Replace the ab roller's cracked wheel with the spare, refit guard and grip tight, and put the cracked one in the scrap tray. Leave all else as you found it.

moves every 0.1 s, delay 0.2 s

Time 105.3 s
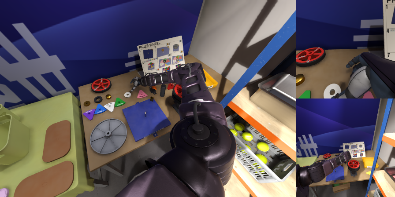C550 R472637392433574491486500599050t512497604i512582605m506536562r492534555l482533550e545570333 E452550

hold
R495505498
R491512497
R486519496500500499500
R483523496
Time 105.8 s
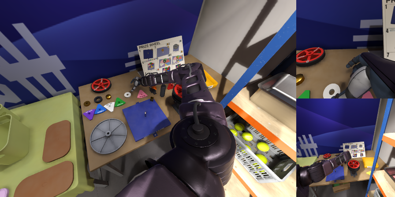C550 R471640391433574491486500599050t512497604i512582605m506536562r492534555l482533550e544572333 E452550

R481525496
R483525496
R488523496
R494521497
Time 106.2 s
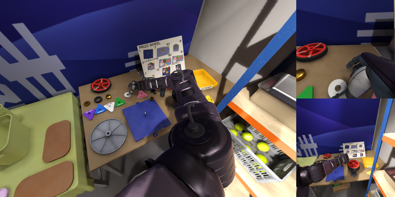C550 R465648390434574490486500599050t512497604i512582605m506536562r492534555l482533550e536580332 E452550

R498517498
R500512499
R500506499
hold
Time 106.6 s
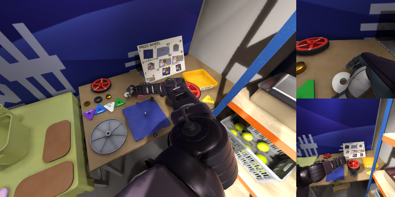C550 R463657390434574491486500599050t512497604i512582605m506536562r492534555l482533550e531587330 E452550

hold
Rt499506500i500494500
hold
Rt499507500i500494500
Rt498506500i499493500
Rt498507500i499493500
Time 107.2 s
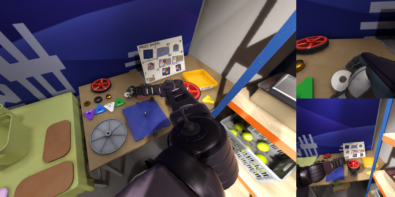C550 R463657390434574491486500599044t514501604i513578605m506536562r492534555l482533550e531587330 E452550

Ri499493500
Rt498505500i499493500
Rt499505500i500493500
hold
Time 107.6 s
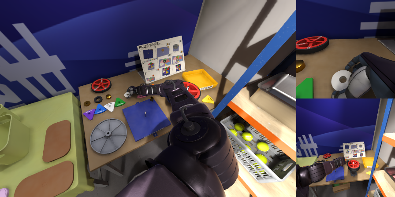C550 R463657390434574491486500599036t514506604i513573605m506536562r492534555l482533550e531587330 E452550

Rt499504500i500494500
Rt498504500i499494500
Rt498500500i499499500
Rt499505500i500495500
Rt499508500i500492500m500500497r500500497l500500498
hold
Rt499508500i500492500
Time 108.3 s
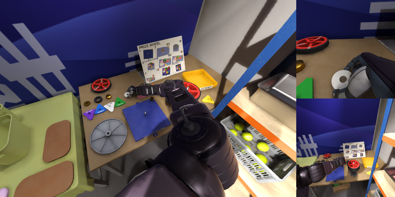C550 R463657390434574491486500599031t514509604i514569605m506536561r492534555l482533549e531587330 E452550

Ri500491499m500500497r500500498l501500498
hold
hold
R499493498t499508499m500500498r500500498l500500498
R499483498
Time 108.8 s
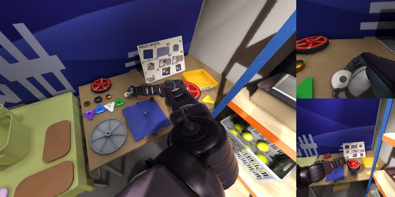C550 R463657390434574491486500599030t514510605i513568605m506536557r492534551l483533546e531587330 E452550

R500470500
R502463498m500501498r500501499l500501499
R508460496500502500500
R516461493500504500500
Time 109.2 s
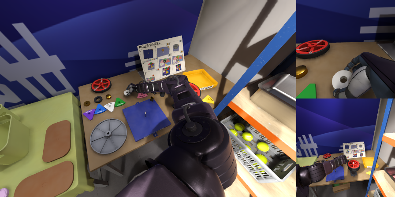C550 R463647390434575491486500599030t513510604i513568605m506537555r492534550l482533545e536579332 E452550

R527462490500506500500e539471498
R535465487500508500500r500501499l500501499
R541469485499510500500
R545471484499512500500
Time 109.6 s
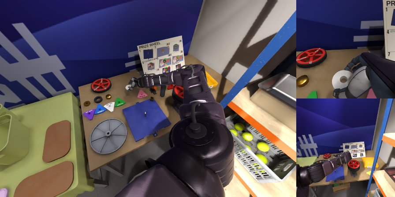C550 R474631386434575498497500600031t513510604i513568605m506538554r492535549l482534544e551568332 E452550

R548473483500512500500
R549473483500512500500
R550473483500512500500
R549474483500512500500
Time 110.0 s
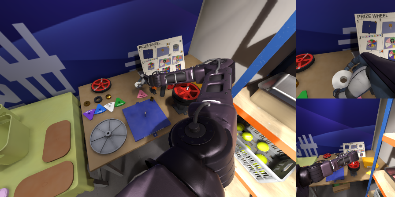C550 R491621381434575508512500599031t513510604i513568605m506538554r492535548l482535544e569558324 E452550

R549474483500513500500
R549475483500513500500
R550476483500513500500e528476464
R550477483500512500500e526478461
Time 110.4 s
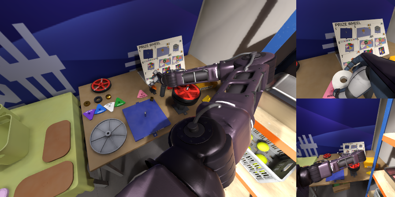C550 R512611374436575520529500596031t513510604i513568605m506538554r492535548l482535544e582547312 E452550

R550479483499512500500
R551481483499513500500
R552486482500514500500
R553490482500514500500
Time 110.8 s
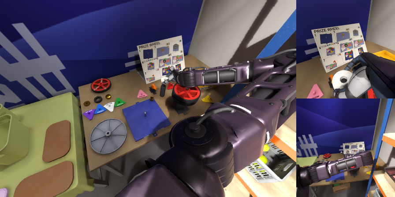C550 R532602368441575530546500589031t513510604i513568605m506538554r492535548l482535544e592537296 E452550

R553496482500513500500
R549501483500513500500
R536509488500510499500
R519514494
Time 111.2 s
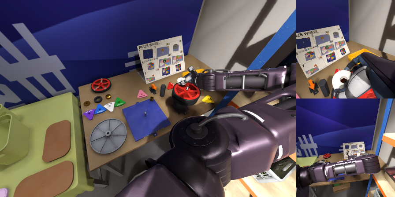C550 R554600361447574541562500579031t513510604i513568605m506538554r492535548l482535544e597533279 E452550

R506512498499502499500t501508500
hold
R498501500500500500500
hold
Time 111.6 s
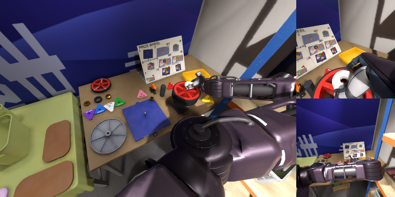C550 R560604360450575543566500575031t514510605i513568605m506538554r492535548l482535544e599536276 E452550

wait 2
R498499500
hold
R497501500
R496503501
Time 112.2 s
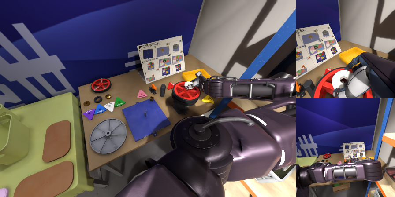C550 R560604360449575543565500576031t514510605i513568605m506538554r492535548l482535544e599536276 E452550

R496508502
R497512502
R499514501
R499514500e503518500
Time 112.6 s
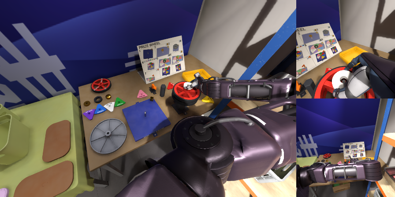C550 R559607360449574543565500576031t514510605i513568605m506538554r492535548l482535544e599539278 E452550

R499512499e504519496
R498509499e502516498
R499505500
hold
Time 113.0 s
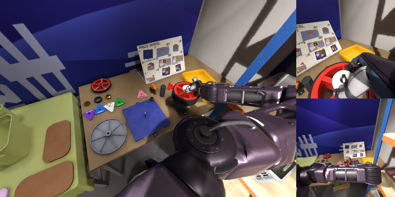C550 R559612360449574544565500576031t514510605i513568605m506538554r492535548l482535544e600546277 E452550

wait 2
Rt500504500i500496500
Rt500501500i500500501
Rt500498500i500502500
Rt500496500i500504500
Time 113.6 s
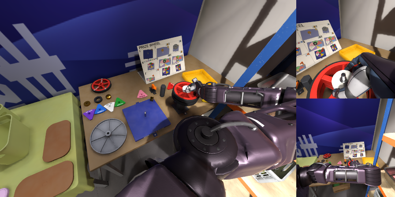C550 R559612361449574544565500576032t515509605i513569605m506538554r492535548l482535544e600546277 E452550

R498500500t499489500i500511500m500500502r500500502l500500501
Rt499488500i500513500m500499505r500500503l500498502
Rt499492500i500509500m500499506r500499503l501498503
Rt499497500m500500505r500500503l500499502
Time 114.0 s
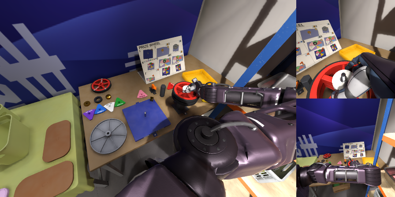C550 R559613361449575543565500576046t514500605i513579606m506537556r492535550l482534544e600547277 E452550

Rm500500504
Rr500500502l500500501
Rl500500501
Rr500500502l500500501
Rr500500501l500500501
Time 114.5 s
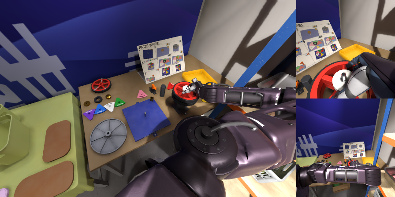C550 R559613361449575543565500576051t513497605i513583606m506536562r492535554l482533548e600547277 E452550

Rl500500501
Rr500499501l501500502
R498500500
hold
Rl500500501
R498499500
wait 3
R499496500e500498500
R499489500e500490500
R498482500e500482501
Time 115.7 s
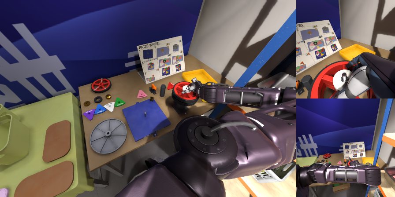C550 R558613361449575543565500576051t513497605i513583606m506536562r492534555l482533550e600546277 E452550

R498476500e500476501
R498471500e500473500
R499471500e500473499
R499475499e500476500
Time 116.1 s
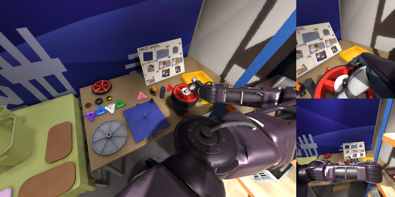C550 R558612361449574543565500576051t513497605i513583606m506536562r492534555l482533550e600545277 E452550

R499477499e500477501
R498476500e500477501
R498476500e500477501
R498476500e500477501
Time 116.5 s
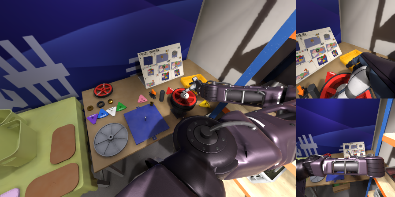C550 R559611361449575543565500576051t513497605i513583606m506536562r492534555l482533550e600545277 E452550

R499477500e500477501
R499481500e500480502
R498489500e500488502
Re499496503
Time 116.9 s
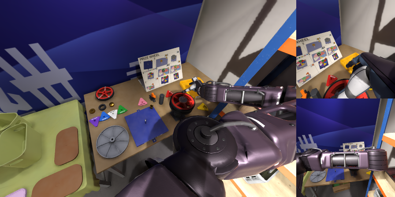C550 R559612361449575543565500576051t513497605i513583606m506536562r492534555l482533550e600546277 E452550

hold
hold
hold
hold
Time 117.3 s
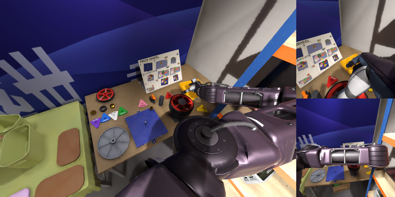C550 R558613361449575543565500576051t513497605i513583606m506536562r492534555l482533550e600547278 E452550

Rt500499500m499500503
Rt500497499i503503499m499503517
Rt500495499i505505499m498519535
Rt500494499i506506499m500540539
Rm500543525
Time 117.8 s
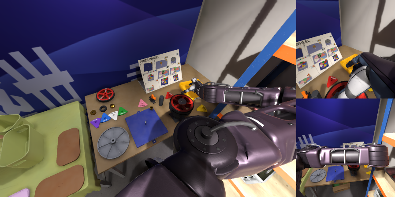C550 R558612361449575543565500576060t513493604i516586605m504545589r492534555l482533550e600547278 E452550

Rm502536508
Ri501500500m501520500
hold
hold
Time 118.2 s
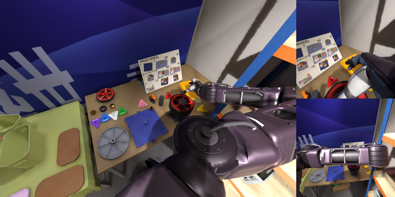C550 R558612361449575543565500576081t513490603i519589604m505587606r492534555l482533550e600547278 E452550

R491505508496494496500t500501501i500499501m500499500
R482513518492487490500t500504501i500496501m500495500
R471522530488480484500t500508502i500498500m500497500
R463527537486475480500t500504501i500497501m500496500
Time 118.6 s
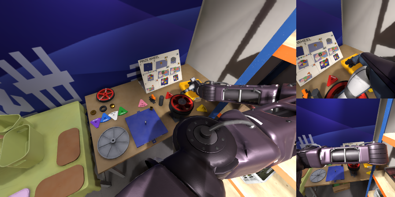C550 R554616365452581532556501583081t513492604i520586605m505587605r492534555l482533550e597544285 E452550

R458530540486473477500t500503500i500496500m500495500
R457531538488473476500i500494500
R458533536490473475500m500495500
R461535533493475476500t500507500i500496500m500495500
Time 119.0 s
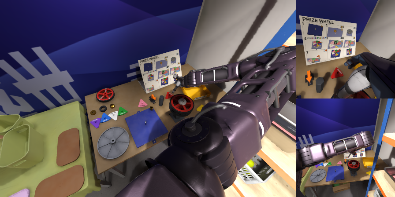C550 R539629380474597501523505597073t513495604i520580605m505582605r492534555l482533550e582544312 E452550

R470541525496480481500t499507500i500495500m500495500
R480544516498487486500t499494499i500494500m500495500
R491539508500494492500t499496499i500498500m500498500
R498530502t500504500i500496500m500495500r500500499l500500499
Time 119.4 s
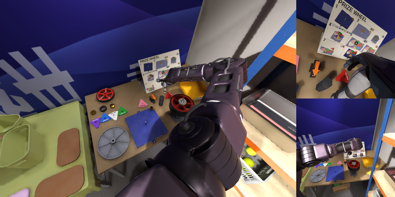C550 R529646388499600491500509600066t512497605i520575605m505576605r492534555l482533550e568562324 E452550

R501516499t500509500i500499500m500498500r499500500l500499500
Rt500502500i500497500m500497500l500500499
Rt500500499i500501500m500501500r500500501l500500501
Ri501500500m501500500
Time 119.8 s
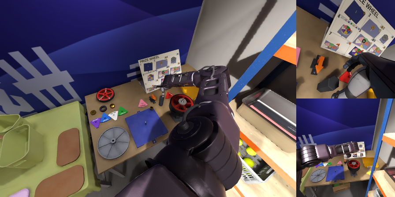C550 R529652389500600492500508600057t512503605i520573605m505573605r491534555l482533550e564568326 E452550

Rt501505500i500498500m500498500r500500499l500500499
Rt500501500i500499500m500499500r500500499l501500500
Rt500502500i500501500m500501500r500500501
Rr500500501l500500501
R500498499
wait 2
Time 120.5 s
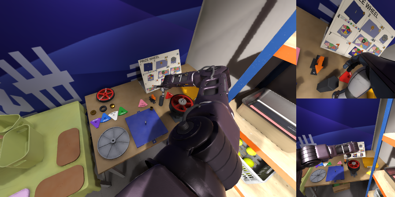C550 R529652389500600492500508600056t513505605i520573605m505574605r492534556l482533550e564568326 E452550

hold
R499507499
R498514499500501500500
R497521498
R498523498500501500500
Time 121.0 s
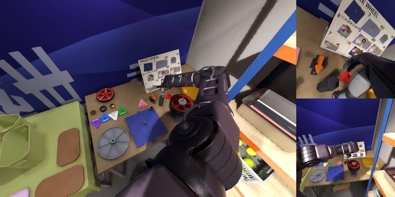C550 R529655389500600492501508600056t513505605i520573605m505574605r492534556l482533550e563569326 E452550

R499524498e487514503
R499521499
R499516500
R500512499
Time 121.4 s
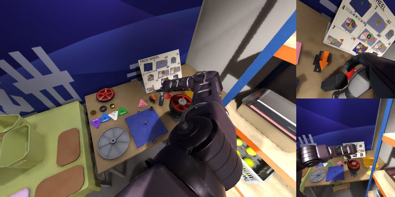C550 R529664389500600492501508600056t513505605i520573605m505574605r492534556l482533550e558575327 E452550

R500506498500500500500
hold
R499499499
Rt500505500i500495500m500495500
